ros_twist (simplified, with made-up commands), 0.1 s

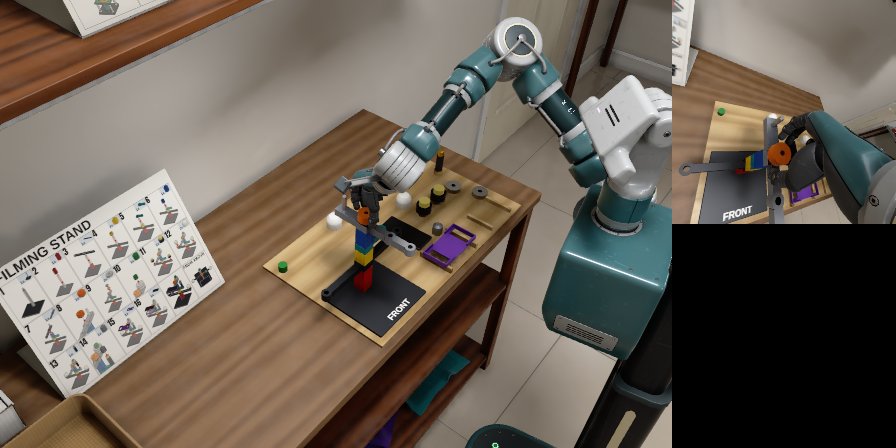R 504 12 246, -1 -1 -100, 77 -64 0, 46, tips 15 16 124, 24 77 125, 7 78 125, -10 40 66, -22 39 59. Base. Camera 53 933 1179, 36 -63 -69, -87 -50 1

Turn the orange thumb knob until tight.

twist: {linear: {x: -0.006, y: 0.001, z: 0.004}, angular: {x: 0.03, y: -0.03, z: 1.18}}
gripper: {position: 0.024}
thumb: {thumb_x: 0.000, thumb_y: 0.032, thumb_z: 0.000}
index: {index_x: 0.000, index_y: -0.037, index_z: 0.000}
middle: {middle_x: 0.000, middle_y: -0.037, middle_z: 0.000}
ring: {ring_x: 0.000, ring_y: 0.000, ring_z: 0.000}
little: {little_x: 0.000, little_y: 0.000, little_z: 0.000}
cmd_vel: {linear: {x: 0.000, y: 0.000}, angular: {z: 0.00}}
